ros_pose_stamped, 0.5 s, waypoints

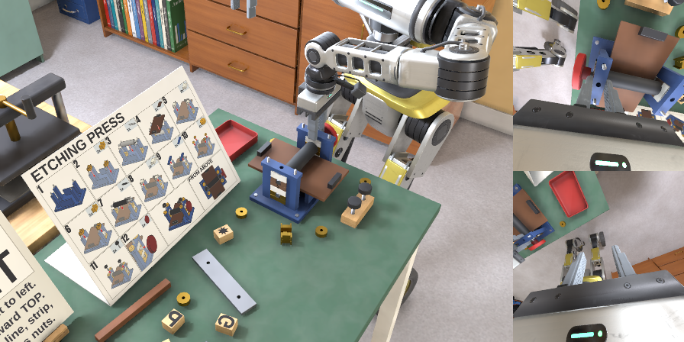R 323 -209 1142, 0 1 -100, -1 -100 -1, 48. L 349 77 958, 0 0 -100, 97 25 0, 21. Base. Camera 1111 743 1761, -48 -55 -68, -75 66 0
right_pose: {position: {x: 0.3229, y: -0.2092, z: 1.1416}, orientation: {x: -1.000, y: 0.004, z: 0.002, w: 0.003}}
right_gripper: {position: 0.0481}
left_pose: {position: {x: 0.3495, y: 0.0766, z: 0.9577}, orientation: {x: -0.614, y: -0.789, z: -0.002, w: 0.001}}
left_gripper: {position: 0.0212}
base: {forward: 0.0000, left: 0.0000, turn_left: 0.000}

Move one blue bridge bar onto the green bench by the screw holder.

right_pose: {position: {x: 0.3230, y: -0.2092, z: 1.1416}, orientation: {x: -1.000, y: 0.000, z: 0.000, w: 0.000}}
left_pose: {position: {x: 0.3494, y: 0.0766, z: 0.9849}, orientation: {x: -0.614, y: -0.789, z: -0.001, w: 0.001}}
left_gripper: {position: 0.0001}
base: {forward: 0.0001, left: 0.0000, turn_left: 0.000}
